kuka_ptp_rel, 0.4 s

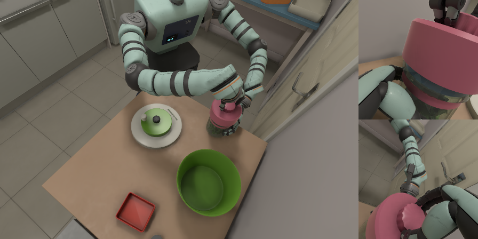R joints 100 47 -44 63 144 -112 -8, 615 -113 174, 0 -1 -100, 3 100 -1, 41, tips 13 14 104, 18 67 105, 4 67 105. L joints 80 33 -57 78 104 -32 54, 614 -107 49, -29 -86 -42, -95 32 0, 81, tips 12 8 103, 18 -92 101, 4 -91 105. Torso joints 143. Base. Camera 811 -493 687, -39 33 -86, 54 84 8

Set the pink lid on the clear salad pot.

R: PTP_REL {A1 -1.97, A2 5.55, A3 -1.69, A4 12.08, A5 -12.47, A6 13.13, A7 15.90}
R: GRIP(25.8)
L: GRIP(71.9)
